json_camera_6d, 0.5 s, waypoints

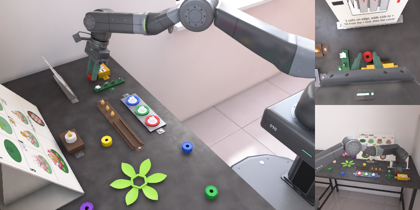R -259 -119 1121, -31 84 45, -56 -54 63, 30. Camera 668, 0 -76 -65
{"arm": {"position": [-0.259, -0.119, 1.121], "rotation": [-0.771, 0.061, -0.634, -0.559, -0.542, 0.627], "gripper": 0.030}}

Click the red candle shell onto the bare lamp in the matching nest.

{"arm": {"position": [-0.164, -0.085, 1.025], "rotation": [-0.770, 0.062, -0.635, -0.560, -0.542, 0.626], "gripper": 0.018}}
